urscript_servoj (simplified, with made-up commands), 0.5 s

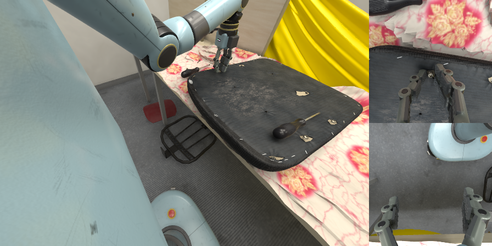R joints -24 0 133 0 -106 0, 217 -241 744, 0 0 -100, 0 100 0, 104. L joints 37 22 70 19 -105 -102, 546 424 819, 0 -1 -100, 100 -7 1, 17. Torso joints 434. Camera 116 63 1104, 35 52 -78, 83 -55 0
right: servoj([-0.4269, 0.0025, 2.3144, 0.0021, -1.8417, 0.0018])
right: rq_move(0)
left: servoj([0.6441, 0.3921, 1.2152, 0.3397, -1.8350, -1.7785])
left: rq_move(213)
set_torso([0.434])

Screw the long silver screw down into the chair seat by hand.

left: servoj([0.6386, 0.3934, 1.2230, 0.3407, -1.8296, -0.5787])
left: rq_move(215)
